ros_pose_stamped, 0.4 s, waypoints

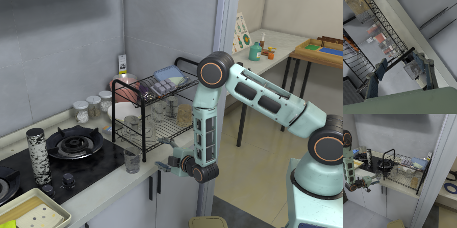R 559 -225 82, 72 -63 -30, -1 42 -91, 84. Base. Camera 270 849 860, 20 -86 -48, -97 -25 4
pose: {position: {x: 0.5586, y: -0.2253, z: 0.0818}, orientation: {x: -0.216, y: 0.776, z: -0.494, w: 0.326}}
gripper: {position: 0.0837}
base: {forward: 0.0000, left: 0.0000, turn_left: 0.000}

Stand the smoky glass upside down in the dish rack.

pose: {position: {x: 0.5927, y: -0.1301, z: 0.0708}, orientation: {x: 0.075, y: 0.789, z: -0.427, w: 0.435}}
base: {forward: 0.0001, left: 0.0000, turn_left: 0.000}
